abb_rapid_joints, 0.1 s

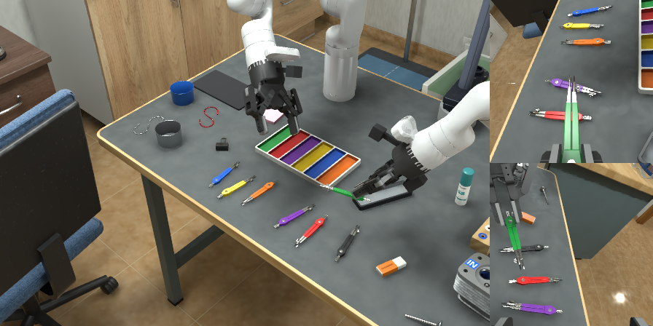R joints -11 23 5 129 89 -48 -3, 517 -224 983, 51 61 -61, 86 -29 43, 85. L joints -11 50 -54 117 -50 -11 124, 501 -19 903, 30 -62 -73, -95 -11 -30, 15. Camera 1346 361 1752, -59 -49 -65, -60 80 -5
T_ROB_R: MoveAbsJ [-11.5,23.4,4.8,129.4,88.6,-47.8,-2.7], vmax, fine, tool0;
T_ROB_R: g_MoveTo 84.7;
T_ROB_L: MoveAbsJ [-11.1,49.8,-54.0,117.1,-50.0,-11.2,123.7], vmax, fine, tool0;
T_ROB_L: g_MoveTo 15.5;

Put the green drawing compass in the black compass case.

T_ROB_R: MoveAbsJ [-11.4,23.5,4.7,129.3,88.7,-47.8,-2.8], vmax, fine, tool0;
T_ROB_L: MoveAbsJ [-10.5,51.4,-59.7,122.8,-50.3,-24.2,113.7], vmax, fine, tool0;
T_ROB_L: g_MoveTo 0.0;
